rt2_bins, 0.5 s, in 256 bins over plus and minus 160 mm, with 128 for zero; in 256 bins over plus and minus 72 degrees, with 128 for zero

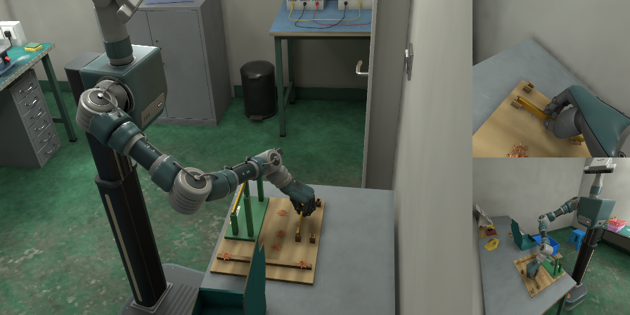R 557 95 826, 0 -2 -100, 98 17 0, 1, tips 15 37 124, 25 53 126, 6 54 125, -10 40 61, -21 40 55. Base. Camera 956 -1072 1938, -38 72 -58, 91 40 -10

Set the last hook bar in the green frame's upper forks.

0 122 126 172 124 127 129 255 128 128 128 128 128 128 128 128 128 128 129 125 127 128 126 128 128 128
